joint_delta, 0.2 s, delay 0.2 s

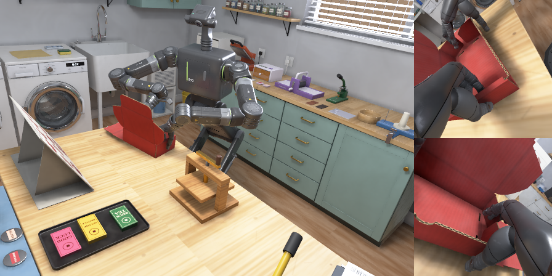R joints 70 34 -88 128 16 -100 94, 441 -94 826, 21 -4 -98, 97 -13 22, 95, tips 15 -8 124, 21 103 125, 5 101 125, -14 105 121, -28 102 104. L joints 72 40 -73 92 98 -65 -49, 476 98 816, 2 0 -100, 4 100 0, 3, tips 16 -30 125, 18 -48 121, 7 -46 60, -10 -43 56, -22 -42 51. Torso joints 231. Base. Camera 1471 888 1522, -77 -44 -46, -53 84 10

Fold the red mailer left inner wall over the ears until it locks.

R496501503493503504505501t500500500i500500500m486517494r508477502l500500500 L474500499479509513470497t502474491i501506497m500500503r500500500l500500500 T499 B500500500
